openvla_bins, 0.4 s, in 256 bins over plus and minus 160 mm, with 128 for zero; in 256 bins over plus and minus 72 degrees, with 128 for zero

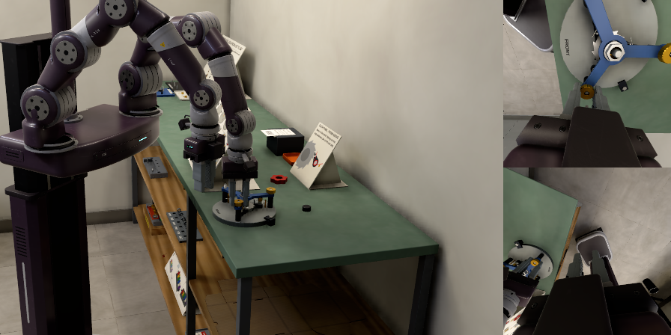R -116 41 1529, -4 94 34, -65 24 -72, 21. L -36 91 1750, -3 94 34, 99 -2 14, 25. Base. Camera 756, 4 -94 -34

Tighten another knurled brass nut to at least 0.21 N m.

128 128 128 128 128 128 57 128 128 128 128 133 130 42 128 128 128
